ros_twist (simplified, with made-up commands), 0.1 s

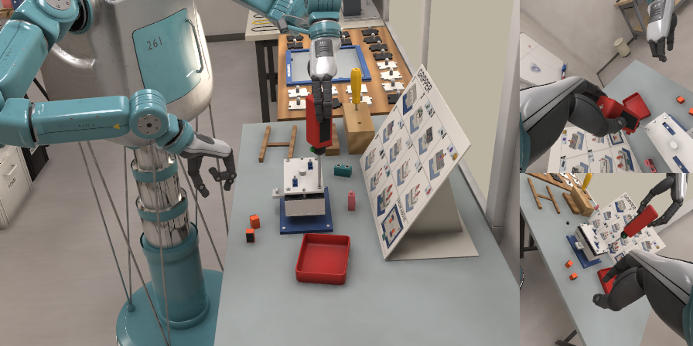R 410 -248 993, 0 0 -100, 57 82 0, 17, tips 15 24 124, 15 69 125, 7 44 74. L 544 -41 1097, 0 0 -100, -50 86 0, 35, tips 28 -23 123, 22 -77 126, 6 -69 125. Base. Camera 1039 -1012 1599, -49 71 -51, 85 52 -9

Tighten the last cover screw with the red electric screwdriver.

right_twist: {linear: {x: 0.000, y: 0.000, z: 0.000}, angular: {x: 0.00, y: 0.00, z: 0.00}}
right_gripper: {position: 0.018}
right_thumb: {thumb_x: 0.000, thumb_y: 0.000, thumb_z: 0.000}
right_index: {index_x: 0.000, index_y: 0.000, index_z: 0.000}
right_middle: {middle_x: 0.000, middle_y: 0.000, middle_z: 0.000}
left_twist: {linear: {x: 0.000, y: 0.000, z: 0.000}, angular: {x: 0.00, y: 0.00, z: 0.00}}
left_gripper: {position: 0.021}
left_thumb: {thumb_x: -0.020, thumb_y: -0.001, thumb_z: -0.010}
left_index: {index_x: 0.000, index_y: 0.000, index_z: 0.000}
left_middle: {middle_x: 0.000, middle_y: 0.000, middle_z: 0.000}
cmd_vel: {linear: {x: 0.000, y: 0.000}, angular: {z: 0.00}}
